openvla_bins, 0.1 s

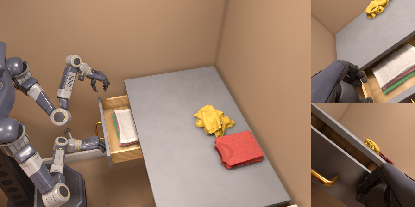R -299 244 1740, 49 48 73, 82 -53 -21, 0, tips 15 40 125, 21 51 125, 5 45 123, -13 51 122, -27 53 109. L -316 -80 1786, 1 72 69, -97 16 -16, 31, tips 15 -24 124, 21 -70 125, 4 -70 125, -13 -71 122, -27 -73 109. Base. Camera 2180, 0 -68 -73

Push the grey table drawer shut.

136 127 129 129 130 126 0 128 129 128 128 128 128 128 128 128 128 128 128 128 128 128 128 128 128 128 128 128 84 128 128 128 128 128 128 128 128 128 128 128 128 128 128 128 128 128 128
